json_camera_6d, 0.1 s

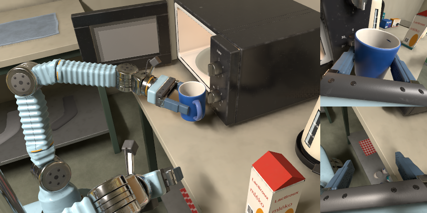R -4 174 741, 33 5 94, 89 -36 -29, 94. L 91 -17 931, 89 34 -32, -46 58 -67, 77. Camera 670, -9 -78 -62
{"right": {"position": [-0.004, 0.174, 0.741], "rotation": [-0.320, -0.933, 0.166, 0.888, -0.356, -0.290], "gripper": 0.094}, "left": {"position": [0.091, -0.017, 0.931], "rotation": [0.043, -0.742, -0.669, -0.463, 0.579, -0.672], "gripper": 0.077}}

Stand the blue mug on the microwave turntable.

{"right": {"position": [-0.004, 0.174, 0.741], "rotation": [-0.320, -0.933, 0.166, 0.888, -0.357, -0.291], "gripper": 0.094}, "left": {"position": [0.081, -0.057, 0.963], "rotation": [0.051, -0.753, -0.656, -0.344, 0.603, -0.720], "gripper": 0.060}}
